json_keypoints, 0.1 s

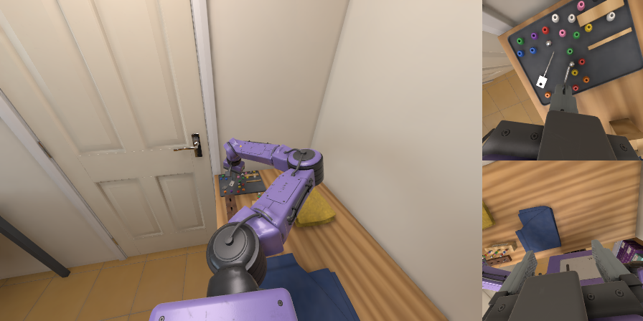R 355 46 496, 0 0 -100, 0 -100 0, 94. L 93 755 94, 1 22 -97, 86 -51 -11, 2. Base. Head 84 33. Camera 60 89 636, 9 83 -55, 99 -10 0
{"right": {"points": [355.7, 46.4, 616.3, 355.5, 103.4, 496.2, 355.5, -10.6, 496.3]}, "left": {"points": [92.7, 728.5, 211.1, 102.8, 749.8, 92.9, 84.0, 760.9, 95.3]}, "base": [0.0, 0.0, 0.000], "head": [1.466, 0.577]}

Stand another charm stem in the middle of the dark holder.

{"right": {"points": [355.5, 46.5, 616.4, 355.3, 103.6, 496.4, 355.3, -10.4, 496.3]}, "left": {"points": [62.0, 705.8, 216.2, 80.2, 739.1, 101.9, 64.7, 751.5, 104.9]}}
